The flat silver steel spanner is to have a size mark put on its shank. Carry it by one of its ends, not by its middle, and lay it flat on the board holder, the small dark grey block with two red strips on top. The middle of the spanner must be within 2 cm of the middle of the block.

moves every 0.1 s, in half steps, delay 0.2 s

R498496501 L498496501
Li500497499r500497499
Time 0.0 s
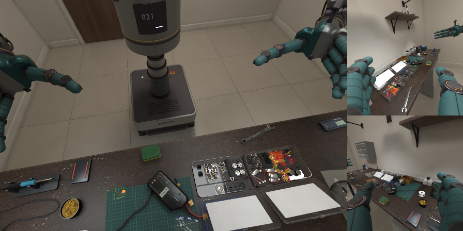C558 R402586309570507428428502430202t500381732i537616735m500616735r463616735e327472399 L595591350434507425427520565202t500620732i537383734m500383734r463383734e625488466

R500498503 Li500483493r500483493
R500498503 L500496503i500472487r500472487
Li500463478r500463478
hold
Li500480485r500480485
hold
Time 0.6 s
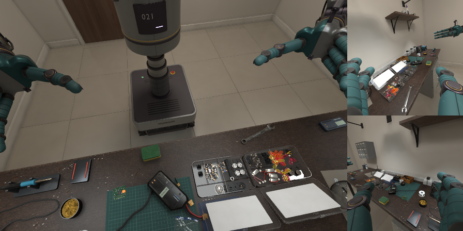C558 R402586309570507428428502430202t500381732i537616735m500616735r463616735e327472399 L596590350435507425427520565202t500620732i537346715m500383734r463346715e625488466

hold
R498496504 L498498501t500499500m500501500
R492496509 L498498497501498502500t500494500m500506500
R483496518 L499498493504494505500t500488500m500512500
R471494528 L497498492509486508500t500489500m500512500
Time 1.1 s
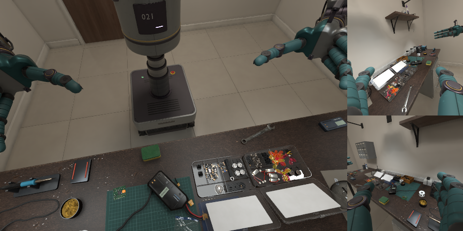C558 R402586309570507428428502430202t500381732i537616735m500616735r463616735e327472400 L595591350435507425427519565202t500618732i537336706m500385735r463336706e625488466

R461494538 L496498495511480511500t500491500m500511500
R453492547 L495498496517476515500t500493500m500511500
R448492553 L496500495518472517500t500494500m500511500
R444492556 L497500492519472518500t500494500m500511500
R446492554 L495502494519472518500t500493499m500511500
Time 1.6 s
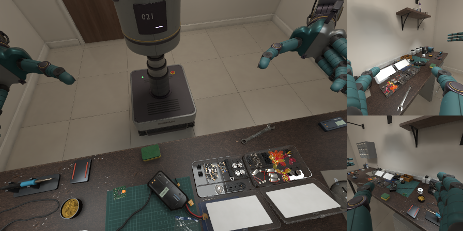C558 R392585319569508428428502431202t500381732i537616735m500616735r463616735e323469406 L596591347448510415415503552169t500603733i537336706m500405735r463336706e625484470

R451494548 L495502494519472518500t500492499m500511500
R459494542 L495502494519472518500t500492499m500511500
R467494533 L495504494519472518500t500491500m500512500
R474496525 L497506492521472517500t500491500m500512500
R482496516 L495506491521472517500t500491500m500512500
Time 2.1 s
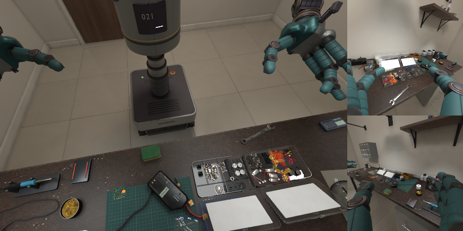C558 R381584331569507428428502431202t500381732i537616735m500616735r463616735e319467413 L595593344470518406406480527141t500592732i537336707m500422735r463336706e625477475

R490496510 L495506491519472518500t500491500m500512500
R496496505 L494506492519472518500t500490500m500512500
L494510492519472518500t500490500m500512500
L495510491519472518500t500489500m500512500
L498510491519472518500t500490500m500512497
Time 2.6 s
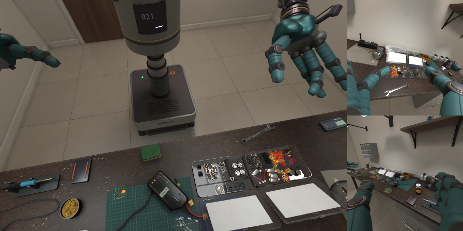C558 R378583334570507429428502430202t500381732i537616735m500616735r463616735e318467414 L595597342490532406408461497110t500579732i537336707m500441735r463336706e623471473

L497510490521472517500t500490500m500512490
L497512492521472517500t500489500m500511485
R500498503 L495512491521472517500t500488500m500512480
L498512491519472515500t500488500m500511486
L498508491514478512500t500488500m500510492
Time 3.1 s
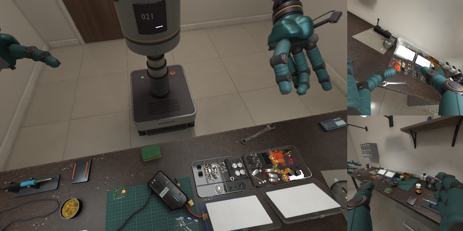C558 R378584334570507428428502430202t500381732i537616735m500616735r463616735e318467414 L595602339507548412421449466074t500563732i537336707m500461719r463336706e617463463

L499504496512484509500t500488493m500508498e482484471
L502504499511488507500t500488485
R502494503 L499504498509490505500t500489481e471474456
L499504496508490507500t500489482e451460427
L498506497508490507500t500490489e433450410
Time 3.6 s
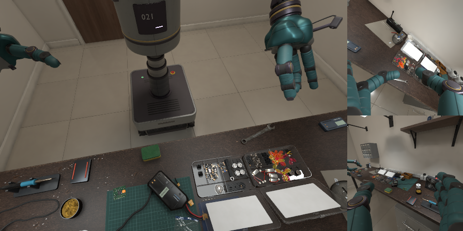C558 R378583334570507428428502430202t500381732i537616735m500616735r463616735e318467415 L595605338514558419432447450043t500544719i537336707m500473711r463336707e612457455

R498498501 L500504497508490504500t500492495e422448406
L502504499508490504500t500494499e415450407
L503500498508488504500t500496501e412456409
L503500498510488503500t500505503i500501501m500505498r500501501e408460414
L503502498510488503500t500498501i500501500m500501500r500501500e409468419
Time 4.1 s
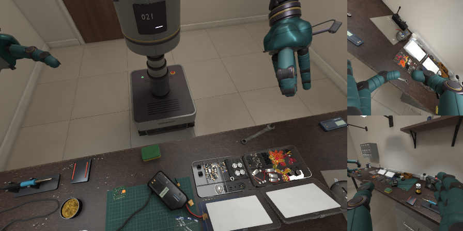C558 R378584334570507428428502430202t500381732i537616735m500616735r463616735e318467414 L594607337517562423440445442030t500532707i537336707m500473711r463336707e595446435

L502502496510488503500i500501500m500499500r500501500e404470422
L502504496511486504500t500496499i500499499m500498501r500499499e397474420
R502496503 L502506496512486506500e396478424
L502506496512484506500e399486432
L502508496512484506500e405492440
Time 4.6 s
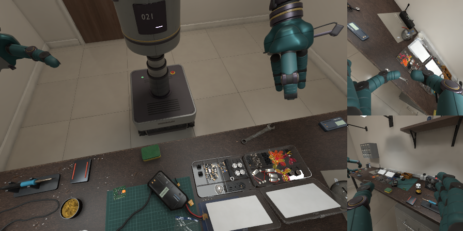C558 R378584334569507428428502431202t500381732i537616735m500616735r463616735e318467415 L595609336519569430449446433028t500530708i537335706m500473711r463335706e573439418

L502512493515478509500e397494438
R501496502 L502516493518474514500e396496441
L501520492521470514500e410500453
L503520490522470516500e435504465
L501524492522470516500e452510471
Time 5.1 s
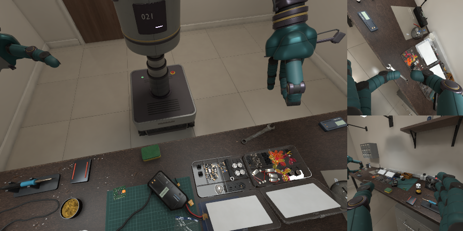C558 R378584334570507428428502430202t500381732i537616735m500616735r463616735e318467414 L595613335522579444469451419028t500530708i537336706m500473711r463336706e553437407

R502494503 L504522492521470517500e472514476
L502524493521470517500e491520482
L504524495521472517500e514524489
L504526495521472517500
L508526494518472517500
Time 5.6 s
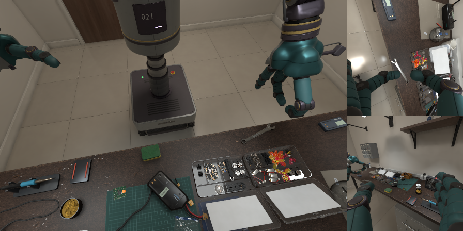C558 R378584334570507428428502430202t500381732i537616735m500616735r463616735e318467414 L595621333520592466501465406028t500530708i537336706m500473711r463336706e550440403

L505526494518474519500e577546511
L504528495518474519500e591556516
L506528495518474519500e591566516
L508528494515472519500e586572517
L505526496512476519500e575574512
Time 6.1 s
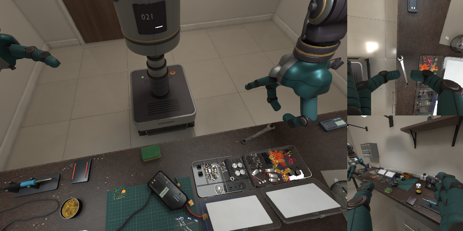C558 R378584334570507429428502430202t500381732i537616735m500616735r463616735e318467415 L595629332511599489530486406028t500530708i537336706m500473711r463336706e567452405

L506524498509480515500e559570507
L503524500507486512500e543558507
L503526500503492508500e531550504
L501522502e521536501
L501516502e514524502
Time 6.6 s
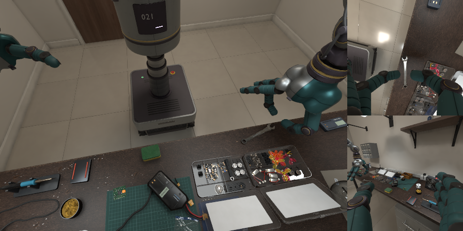C558 R378584334570507429428502430202t500381732i537616735m500616735r463616735e318467415 L595636331500600501547501411028t500530708i537336706m500473711r463336706e580467406

L501508502497500500500
hold
hold
hold
hold
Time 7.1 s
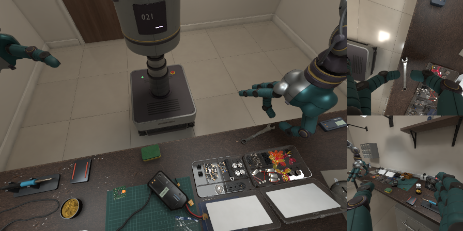C558 R378584334570507429428502430202t500381732i537616735m500616735r463616735e318467415 L596639331500600500547500412028t500530708i537336706m500473711r463336706e582469407

hold
R502494503
R502492506 L501494504
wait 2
L501498502
hold
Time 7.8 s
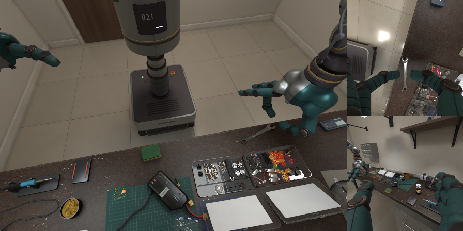C558 R378583334570507428428502430202t500381732i537616735m500616735r463616735e318466415 L596638332500600500547500412028t500530708i537336706m500473711r463336706e582469407

L501502502
L500514500e513528500
L500528497498500501500e520544500
L500548497
L499558498
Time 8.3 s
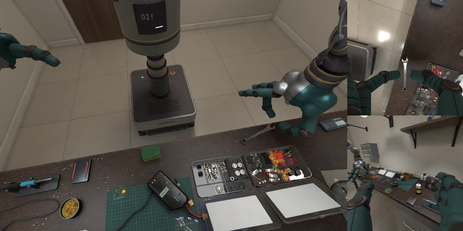C558 R378583334570507429428502430202t500381732i537616735m500616735r463616735e318466415 L595640331500600500547500412028t500530708i537336706m500473711r463336706e584473407

L498554501
L501540502
L501526502
L501518502
L501510502
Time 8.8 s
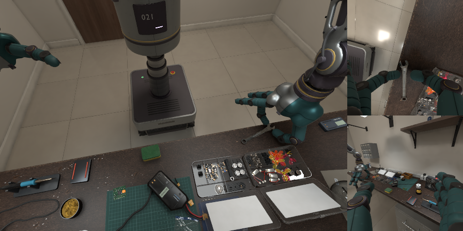C558 R378583334570507429428502430202t500381732i537616735m500616735r463616735e318466415 L595653331499600501547501412028t500530708i537336706m500473711r463336706e585483405

L500506503
hold
hold
L500502503
L501504502m500499500
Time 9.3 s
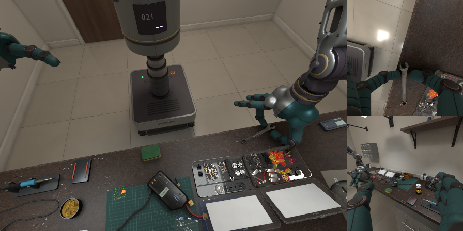C558 R378583334570507429428502430202t500381732i537616735m500616735r463616735e318466415 L595656331500600500547500412028t500530708i537336706m500474710r463336706e585485404

hold
L500504503
L500504503
hold
Lt500498501m500502501
Lt500496501m500504501
hold
Lt500496500m500504500
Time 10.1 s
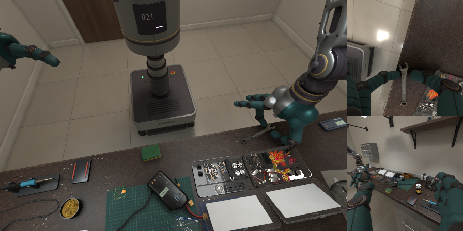C558 R378583334570507429428502430202t500381732i537616735m500616735r463616735e318466415 L595656330500600499547499412025t500528708i537336706m500475710r463336706e585485404

Lt500497500m500504500
Lt500497500m500504500
Lt500497501m500504501
Lt500497501m500504501
Lt500497501m500504501
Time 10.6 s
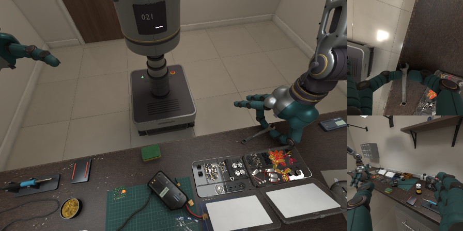C558 R378583334570507429428502430202t500381732i537616735m500616735r463616735e318466415 L595656330500600499547499412015t500524707i537336706m500480710r463336706e585485404

Lt500496501m500504501
Lt500496500m500504500
Lt500501500m500500501
Lt500499499i500503503m500504498r500503503
Li500506505r500506506
Lt500498499i500507506r500507506
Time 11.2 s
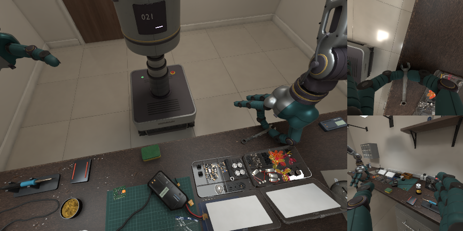C558 R378583334570507429428502430202t500381732i537616735m500616735r463616735e318466415 L595656330500600499547500412008t500521707i537336707m500484710r463336707e585485404

Lm500504499
L501502504i500506505r500504503
L501500504i500506504r500505504
hold
Li500503502r500505503
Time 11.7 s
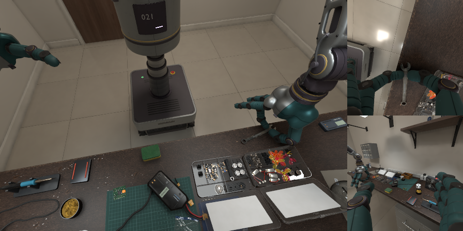C558 R378583334570507429428502430202t500381732i537616735m500616735r463616735e318466415 L595656330500600499547500412007t500521707i537346715m500485710r463345714e585485404

L500498503
L501494502i500502502r500502502
L501492502
L502484503
L501476504t500497499r500498498
